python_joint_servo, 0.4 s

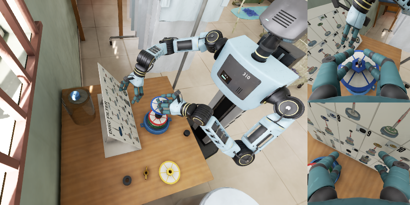R joints 47 46 -38 102 -126 87 -69, 573 -239 151, 42 12 -90, 26 -97 0, 89, tips 19 -53 131, 19 52 131, -19 53 131, -19 -52 131. L joints 34 14 -37 113 -124 70 -105, 467 -91 220, 27 -82 -50, -95 -31 0, 19, tips 19 18 131, 19 -18 131, -19 -22 132, -19 22 132. Torso joints 684. Base. Camera 795 243 848, -37 -45 -81, -87 48 13
right.servo_j([0.825, 0.800, -0.668, 1.782, -2.192, 1.524, -1.200])
right.gripper.move(0.089)
right.move_thumb(0.019, -0.053, 0.131)
right.move_index(0.019, 0.052, 0.131)
right.move_middle(-0.019, 0.053, 0.131)
right.move_ring(-0.019, -0.052, 0.131)
left.servo_j([0.596, 0.239, -0.650, 1.973, -2.165, 1.223, -1.840])
left.gripper.move(0.019)
left.move_thumb(0.019, 0.018, 0.131)
left.move_index(0.019, -0.018, 0.131)
left.move_middle(-0.019, -0.022, 0.132)
left.move_ring(-0.019, 0.022, 0.132)
torso.move(0.684)
base.move(0.000, 0.000, 0.000)

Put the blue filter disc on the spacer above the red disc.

right.servo_j([0.826, 0.799, -0.669, 1.779, -2.192, 1.523, -1.202])
right.gripper.move(0.090)
right.move_index(0.019, 0.053, 0.131)
right.move_ring(-0.019, -0.053, 0.131)
left.servo_j([0.489, 0.275, -0.690, 1.922, -2.182, 1.097, -1.945])
left.gripper.move(0.020)
left.move_middle(-0.019, 0.008, 0.119)
left.move_ring(-0.019, -0.008, 0.118)
base.move(0.000, 0.000, 0.001)
